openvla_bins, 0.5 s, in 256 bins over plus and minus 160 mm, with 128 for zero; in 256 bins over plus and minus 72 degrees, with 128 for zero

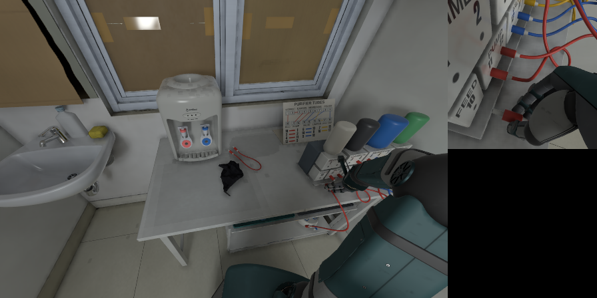R 499 183 706, -36 40 84, 93 25 27, 7, tips 15 37 124, 21 60 125, 3 56 126. Base. Camera 1397, 0 -75 -66

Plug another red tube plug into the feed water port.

128 128 128 128 128 128 0 128 128 128 128 128 128 128 128 128 128 128 128
